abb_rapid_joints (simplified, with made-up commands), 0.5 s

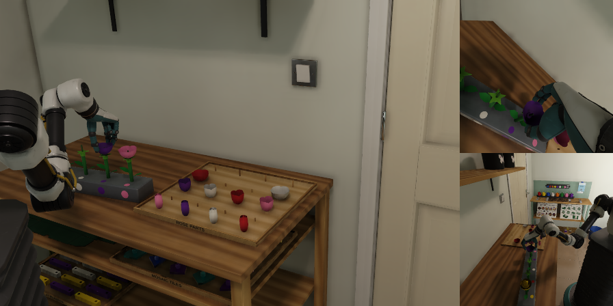R joints 36 0 96 -20 -99 25, 561 -290 165, 0 0 -100, 83 -56 0, 50, tips 15 13 124, 24 78 126, 6 79 125, -10 41 60, -21 40 55. Torso joints 380. Base. Camera -957 -462 693, 92 -14 -37, -17 -98 -5
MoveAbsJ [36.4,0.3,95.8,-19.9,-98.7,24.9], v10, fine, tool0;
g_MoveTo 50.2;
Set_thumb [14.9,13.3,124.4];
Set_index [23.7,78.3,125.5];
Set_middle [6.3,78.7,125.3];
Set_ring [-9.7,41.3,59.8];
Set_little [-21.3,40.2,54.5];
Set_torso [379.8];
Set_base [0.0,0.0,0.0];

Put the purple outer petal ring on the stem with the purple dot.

MoveAbsJ [36.1,0.4,95.6,-19.8,-98.3,25.1], v10, fine, tool0;
g_MoveTo 35.3;
Set_thumb [15.5,16.2,124.4];
Set_index [23.4,76.5,125.0];
Set_middle [6.3,77.1,125.2];
Set_ring [-9.8,41.4,59.4];
Set_little [-21.0,39.8,54.9];
Set_base [0.1,0.0,0.0];
